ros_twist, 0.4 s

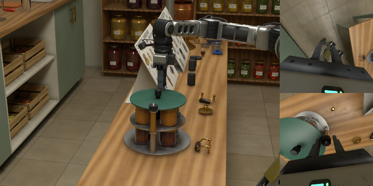R 479 -275 186, 0 0 -100, -41 -91 0, 41. L 268 390 273, 0 0 -100, 57 -82 0, 30. Base. Camera 829 1324 774, -15 -92 -36, -99 16 1

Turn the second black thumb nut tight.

right_twist: {linear: {x: 0.001, y: 0.001, z: 0.000}, angular: {x: 0.00, y: 0.00, z: 2.01}}
right_gripper: {position: 0.041}
left_twist: {linear: {x: 0.000, y: 0.000, z: 0.000}, angular: {x: 0.00, y: 0.00, z: 0.00}}
left_gripper: {position: 0.030}
cmd_vel: {linear: {x: 0.000, y: 0.000}, angular: {z: 0.000}}
